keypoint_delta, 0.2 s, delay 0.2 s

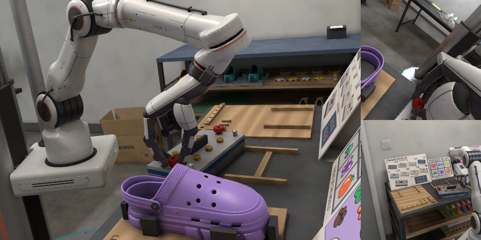R -56 356 812, -1 100 -2, -95 0 30, 17, tips 22 47 176, 35 85 178, 8 86 178, -14 60 80, -31 59 72. Base. Camera 1224, -4 31 95, 99 11 0

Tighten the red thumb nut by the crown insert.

R500500496475500495525500513t502528490i497485495m500485493r500501499l501499501 B500500500
